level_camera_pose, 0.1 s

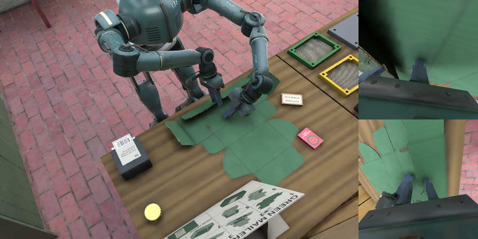R 74 893 656, 23 91 -35, -50 42 76, 31. L 112 938 609, -60 80 -10, 42 21 -88, 0. Base. Camera 957, -8 84 54, 100 9 0
R518723414523591465450542576031 L528735402440580490542521412000 B500500500

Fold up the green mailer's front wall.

R519725414523591465450542576032 L527739404441580494541524412000
